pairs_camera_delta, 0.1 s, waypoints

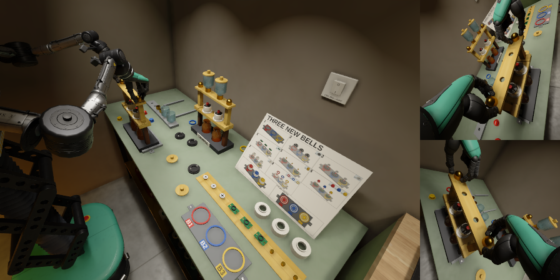R -320 -186 841, -4 79 61, 30 -58 76, 26, tips 15 26 124, 24 68 125, 7 67 126, -9 39 59, -21 39 53. L -459 -308 980, -5 77 64, -100 -9 3, 26, tips 16 -27 125, 24 -66 126, 6 -69 125, -10 -41 58, -22 -40 53. Base. Camera 1443, 4 -78 -62

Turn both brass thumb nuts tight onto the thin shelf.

R: position x=+0 y=+0 z=+1 rotation rx=+2.5 ry=-43.0 rz=-33.2 grip=+6 thumb thumb_x=+0 thumb_y=-4 thumb_z=+0 index index_x=+0 index_y=+3 index_z=+0 middle middle_x=+0 middle_y=+4 middle_z=+0 ring ring_x=+0 ring_y=+0 ring_z=+6 little little_x=+0 little_y=+0 little_z=+5 | L: position x=+1 y=+0 z=-1 rotation rx=+2.0 ry=-40.8 rz=-33.8 grip=+9 thumb thumb_x=-1 thumb_y=+5 thumb_z=+0 index index_x=+0 index_y=-5 index_z=+0 middle middle_x=+0 middle_y=-2 middle_z=+0 ring ring_x=+0 ring_y=+0 ring_z=+6 little little_x=+0 little_y=+0 little_z=+5 | base forward=+0 left=+0 turn_left=+0.0
